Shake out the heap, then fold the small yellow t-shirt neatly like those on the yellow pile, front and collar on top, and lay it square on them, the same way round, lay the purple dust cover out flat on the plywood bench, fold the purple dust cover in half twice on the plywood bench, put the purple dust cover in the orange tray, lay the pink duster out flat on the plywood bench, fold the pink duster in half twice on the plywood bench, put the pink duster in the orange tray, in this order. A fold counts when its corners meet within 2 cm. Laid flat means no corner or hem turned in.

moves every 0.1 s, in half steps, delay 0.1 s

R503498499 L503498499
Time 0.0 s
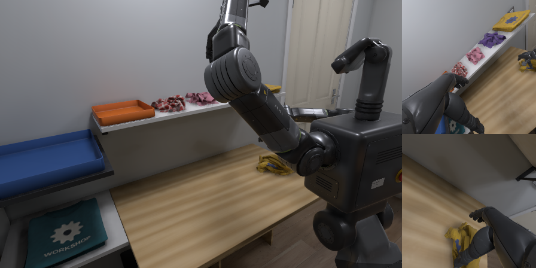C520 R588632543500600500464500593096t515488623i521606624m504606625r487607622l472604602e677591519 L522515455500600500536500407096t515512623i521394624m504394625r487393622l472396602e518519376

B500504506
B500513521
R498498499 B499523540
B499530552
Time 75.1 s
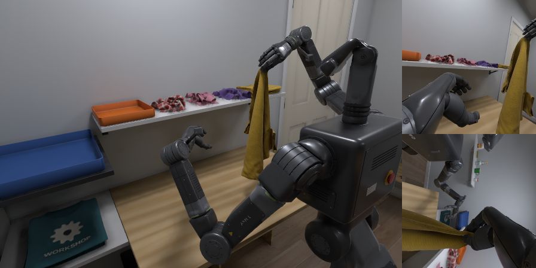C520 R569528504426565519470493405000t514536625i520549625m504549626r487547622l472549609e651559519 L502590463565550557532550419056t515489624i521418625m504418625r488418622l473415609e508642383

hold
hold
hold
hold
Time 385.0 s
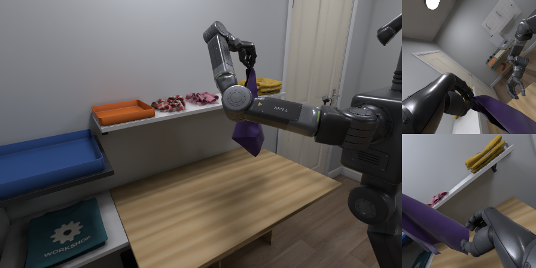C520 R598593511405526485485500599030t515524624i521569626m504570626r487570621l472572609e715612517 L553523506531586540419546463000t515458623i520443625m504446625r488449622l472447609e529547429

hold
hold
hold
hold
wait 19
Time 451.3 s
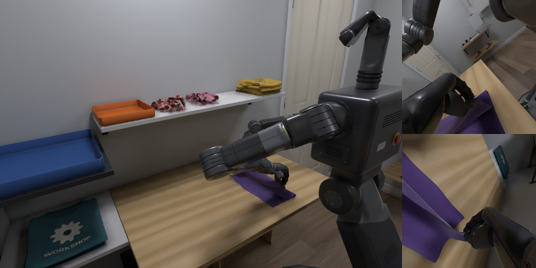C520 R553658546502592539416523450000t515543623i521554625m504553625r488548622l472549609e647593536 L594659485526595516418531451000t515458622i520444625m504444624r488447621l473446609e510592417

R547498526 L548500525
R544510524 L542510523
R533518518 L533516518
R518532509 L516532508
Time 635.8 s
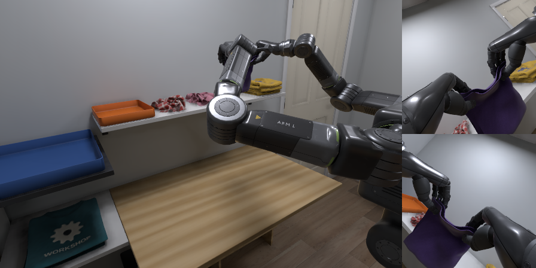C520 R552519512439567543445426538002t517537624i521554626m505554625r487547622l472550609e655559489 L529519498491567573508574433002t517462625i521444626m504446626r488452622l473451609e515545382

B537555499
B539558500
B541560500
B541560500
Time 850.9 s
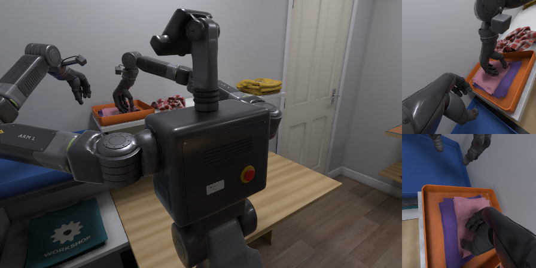C520 R414565502523597498405523524026t515526625i521567626m504567625r488568622l472570609e500534483 L383544473500597524500524403042t515482624i521425626m504424625r487423621l472422610e373545373

R490498489
R490498489
R490498489
R490498489
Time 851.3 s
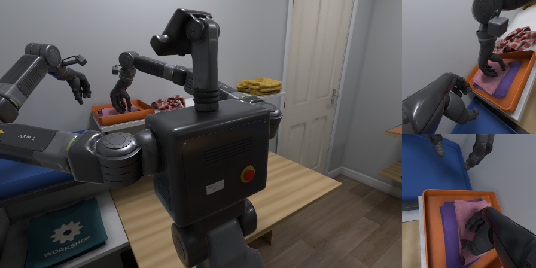C520 R412565501523597498405523523026t515526625i521567625m504567625r488568622l472570609e497534480 L383544473500597524500524403042t515482624i521425626m504424625r487423621l472422610e373545373

R490498489
R490498489
R491498488
R491498488
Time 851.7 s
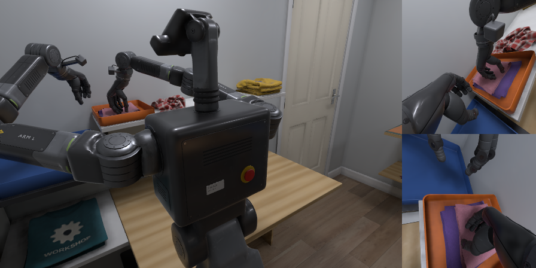C520 R409565499523597498405523523026t515526625i521567625m504567625r488568622l472570609e493534477 L383544473500597524500524403042t515482624i521425626m504424625r487423621l472422610e373545373

R490498489
R490498489
R490498489
R492496490
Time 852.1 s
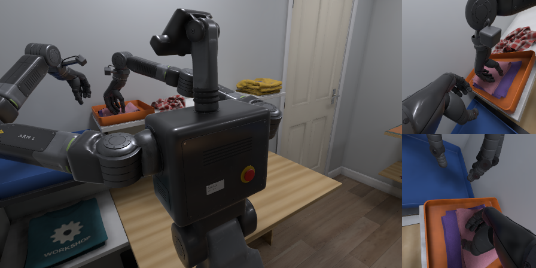C520 R406565497523597498405523523026t515526625i521567625m504567625r488568622l472570609e490534474 L383544473500597524500524403042t515482624i521425626m504424625r487423621l472422610e373545373

R491498488
R493498489
R496498491
hold
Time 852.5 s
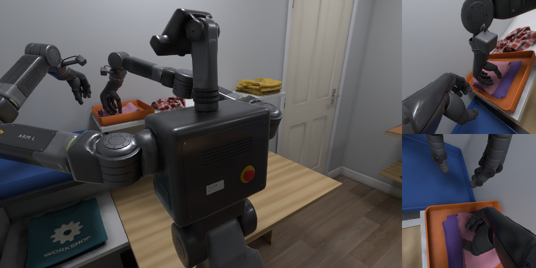C520 R403565495523597498405523523026t515526625i521567625m504567625r488568622l472570609e486534469 L383544473500597524500524403042t515482624i521425626m504424625r487423621l472422610e373545373

hold
hold
hold
hold
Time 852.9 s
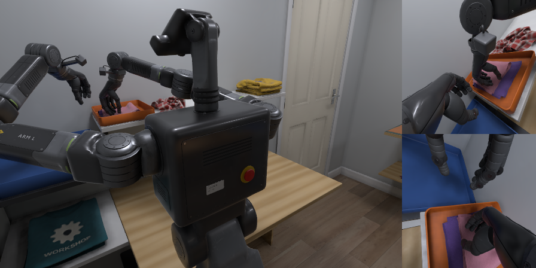C520 R403564495523597498405523524026t515526625i521567625m504567625r488568622l472570609e486534468 L383544473500597524500524403042t515482624i521425626m504424625r487423621l472422610e373545374

R505498499
hold
hold
R508492498501502503500 L489494487
R508484498500502504500 L473490474
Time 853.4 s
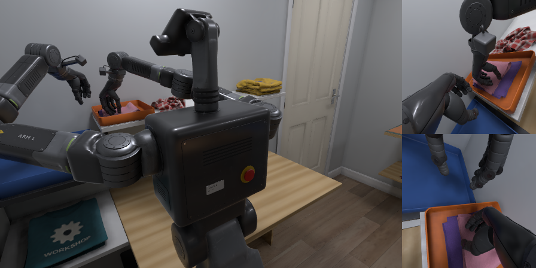C520 R403564495523597498405523524026t515526625i521567625m504567625r488568622l472570609e486534468 L383544473500597524500524403042t515482624i521425626m504424625r487423621l472422610e373545373

R507478500498504508500 L457486460
R505474499496506510500 L451484454
R507474497498512511500 L448486452
R507476497500516512500 L456490457497502501500
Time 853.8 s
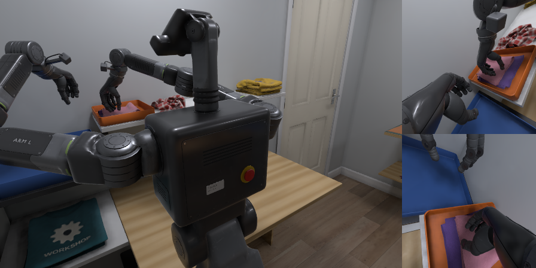C520 R403560495517598496405518527026t515526625i521567625m504567625r488568622l472570609e489533471 L373542465500597525500524403043t515482624i521425626m504424625r487423621l472422610e373546368

R506480494501518514500 L462492463497504501500
R505480491501520514500 L465492465
R504480486501522514500e525486517 L465494465497504501500
R502480482501524514500e522482511 L467494466
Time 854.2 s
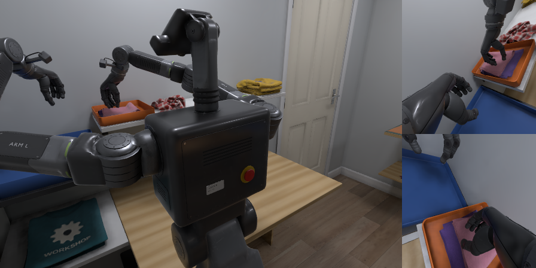C520 R403556493507600495409509540026t515526625i521567625m504567625r488568622l472570609e495531478 L364541457501597523498523403043t515482624i521425626m504424625r487423621l472422610e373547364

R500480477501524514500e521482508 L469494467499504502500
R498482473501524514500 L472496469499504502500
R496484472502522515500 L477496472497504501500
R496488472501522514500 L483498478
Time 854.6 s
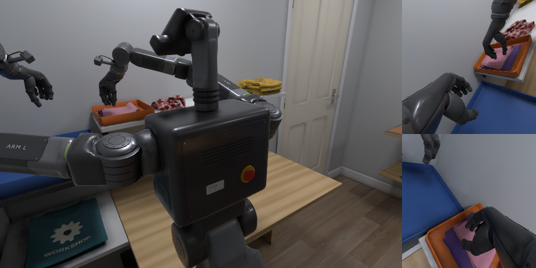C520 R401553489496600495416499555026t515526625i521567625m504567625r488568622l472570609e500527480 L357540451501598522495522403043t515482624i521425626m504424625r487423621l472422610e373547361

R498490476500518512500 L489496484498502499500
R502492482500512507500 L495496490
R502494489501506505500 L499496495499502502500
hold
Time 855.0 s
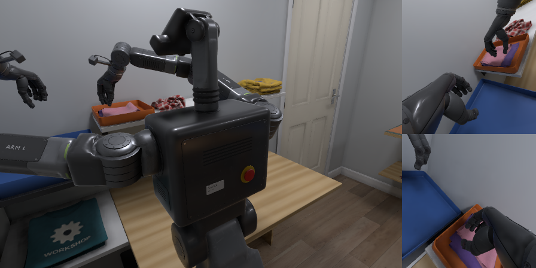C520 R400551484488599497423493563026t515526625i521567625m504567625r488568622l472570609e502525480 L355540448502598521494521402043t515482624i521425626m504424625r487423621l472422610e373547360

hold
L505498499500500500500
hold
Rt500499500i500502500m500499500
Rt500491501i499512502m500491494r500495497l500499500
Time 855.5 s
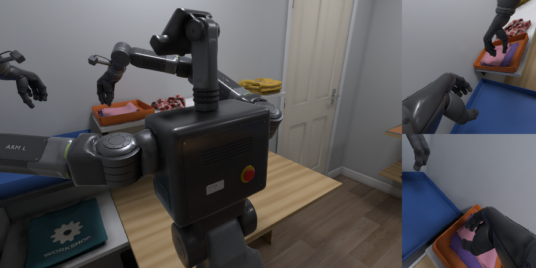C520 R400551484487599497423492564026t515526625i521567625m504567625r488568622l472570609e502525480 L355540448501598521493521402043t515482624i521425626m504424625r487423621l472422610e373547360

Rt500478502i497525502m501481478r501481485l503487495
Rt501471500i496529499m501480462r502472464l506474482
Rt501471497i496526496m501488460r502479454l507471460
Rt500481496i498516496m501495476r501492462l504483459
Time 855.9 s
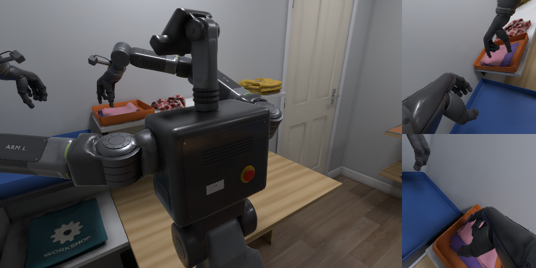C520 R400551484487599497423492564053t515502626i518594627m505546595r489542596l477549597e502525480 L355540448501598521493521402043t515482624i521425626m504424625r487423621l472422610e373547360

Ri498508498m501497490r500501481l501495474
Rt500496499m501499494l500500491
Rm500500495r500500498
Rt500511502i500489502l500501496
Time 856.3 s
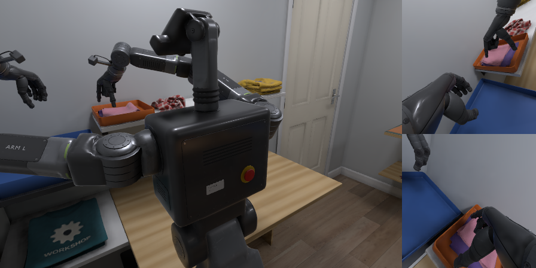C520 R400551484487599497423492564072t515488623i515606624m506543576r490540568l479538563e502525480 L355540448501598521493521402043t515482624i521425626m504424625r487423621l472422610e373547360

R504500500t500517502i500488502
R504502498498498499500t500516501i500489501
R504502498t500511500i500490500
R504502498500496500500t500510500i500489500
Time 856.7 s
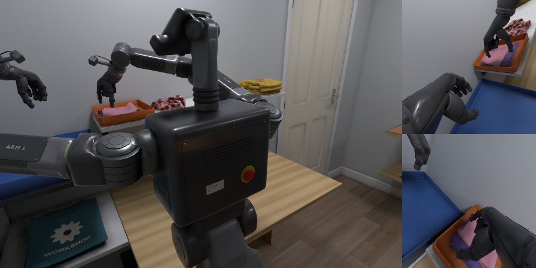C520 R400552484488599496423493563049t515504625i515593626m506544574r490540567l478539560e502525480 L355540448501598521493521402043t515482624i521425626m504424625r487423621l472422610e373547360

R503502499500496500500t500513500i500489500
R504504498500496500500t500512500i500489500
R502504497498496499500t500510500i500489500
R504504498498496499500t500508500i500488500
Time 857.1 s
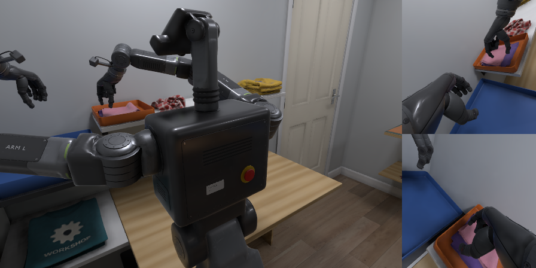C520 R399553484488599496421493561029t515518625i515579626m506544574r490540567l478539560e502526481 L355540448501598521493521402043t515482624i521425626m504424625r487423621l472422610e373547360

R504504498500496500500t500509500i500487500
R504506498500496500500t500510500i500487500
R504506498500496500500t500509500i500493500
R504506498498496499500t500505500i500495500
